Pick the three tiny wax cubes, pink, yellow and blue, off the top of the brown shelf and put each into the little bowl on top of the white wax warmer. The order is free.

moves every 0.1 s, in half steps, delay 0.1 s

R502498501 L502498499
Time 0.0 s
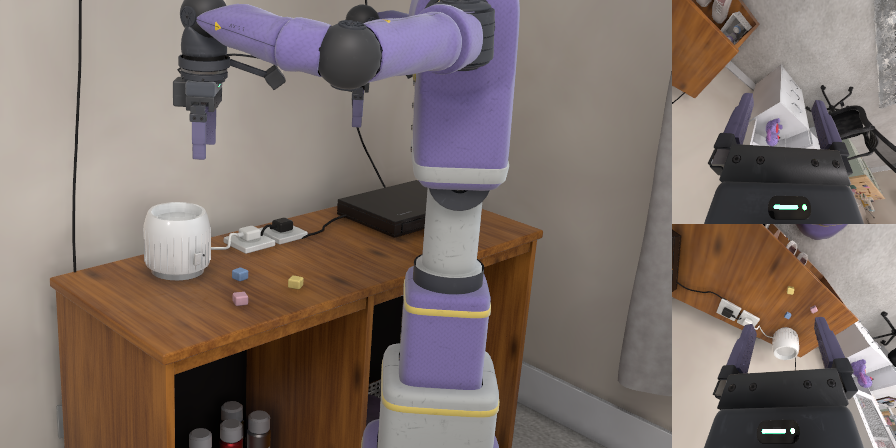C519 R514610717500600500496500400068e563569743 L458590588500600500496500400068e507549562

hold
R501500498499496502500
R495502495499490502500e491504502
R490504493497486503500
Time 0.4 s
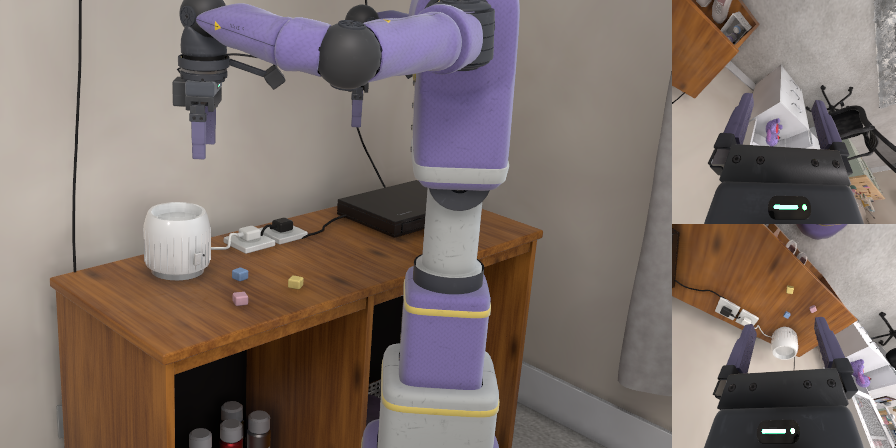C519 R513610717499600500500500400068e562570743 L458590588500600500496500400068e507549562

R484504491496480505500e484510499
R478504490498474506500e477512500
R473506486498468508500e473512501
R469506485499462510500e471510500
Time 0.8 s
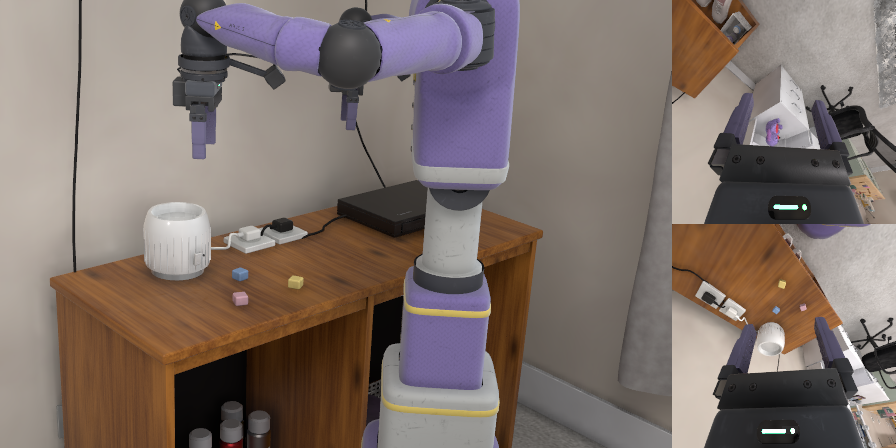C519 R507611715496600497519498402068e558572743 L458590588500600500496500400068e507549562

R466504482501456511500e465512498
R460504480501450511500e459512497
R455504481505446512500e455512496
R453502482508442515500e454506495
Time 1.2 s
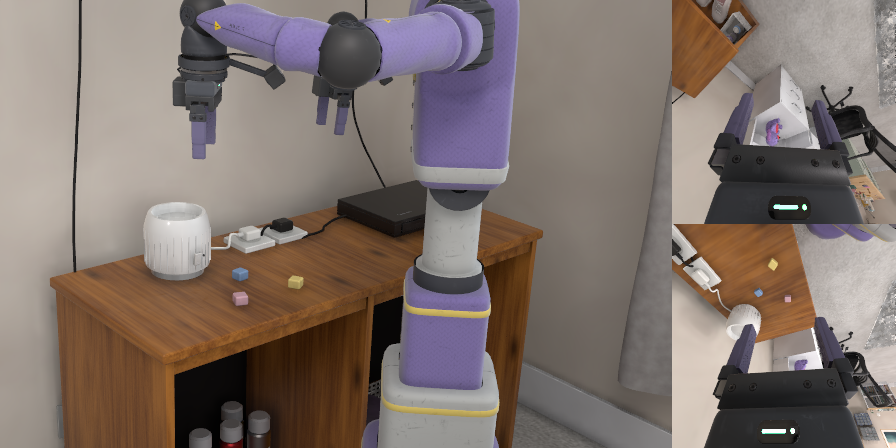C519 R498613710489599496554503416068e550574742 L458590588500600500496500400068e507549562

R451498482510440515500e453500497
R451496484515438515500e449496496
R449494488519434514500e449492496 L504500501
R448490493523434513500e450488494
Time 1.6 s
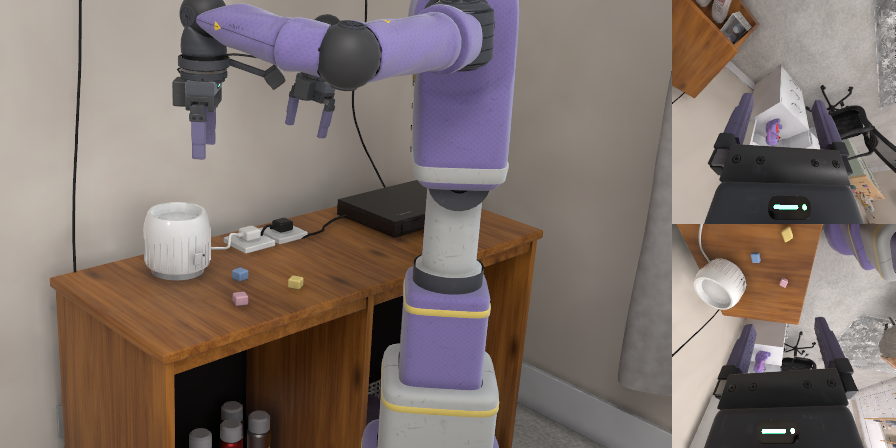C519 R486612707480598500586517453068e539573742 L458590588500600500496500400068e507549562

R449486498528436512500e453482497
R449484502530436511500e453474497
R452482509533438509500e457472496
R452478513537442508500e461468497
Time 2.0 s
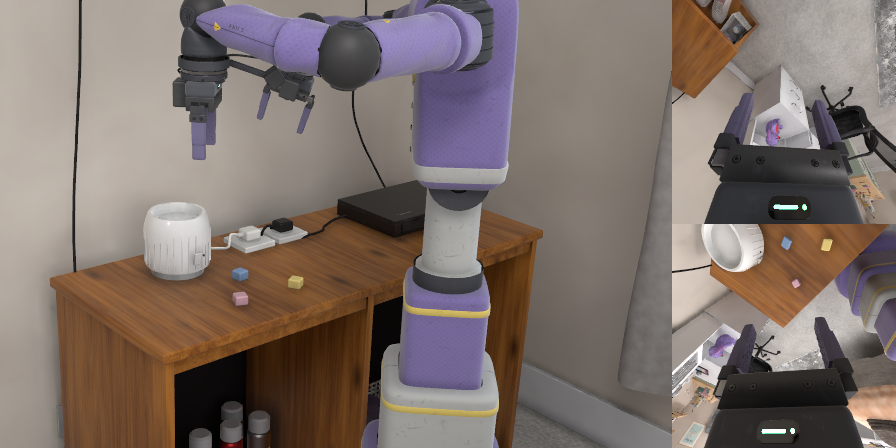C519 R474609708471595510596529504068e530568741 L458590588500600500496500400068e507549562

R455474520540446507500e466468496
R459472526538452507500e472468496
R463472529538456505500e478468498
R468470531539462503500e478468496
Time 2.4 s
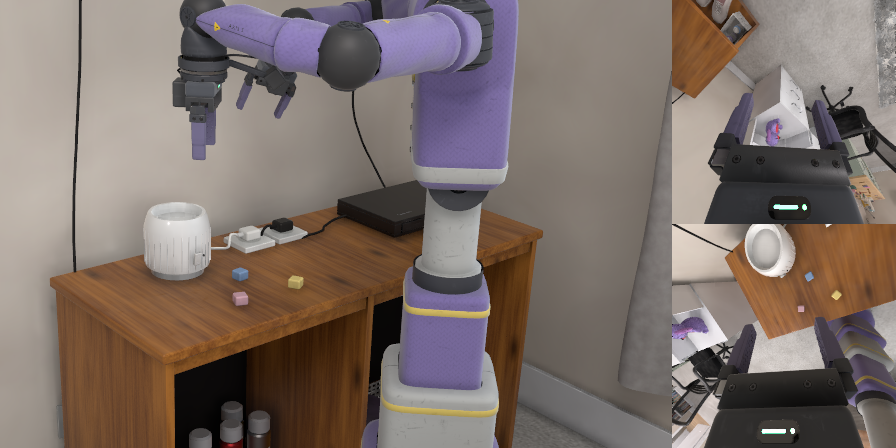C519 R464604713460588525584525548068e524560741 L458590588500600500496500400068e507549562

R473470530535468500500e482468497
R475472530532472499500e485474496
R479474529529476500500e488474497
R487476525525482499500e490478497
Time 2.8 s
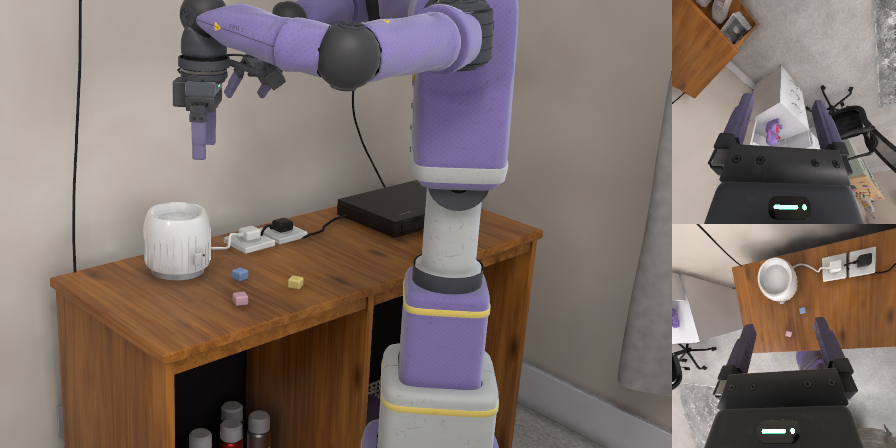C519 R458598720454581537571509570068e522554740 L458590588500600500496500400068e507549562

R490480520519488499500e494486498
R494486515513492499500e496490499
R498492508508494500500e496492499
R501494502
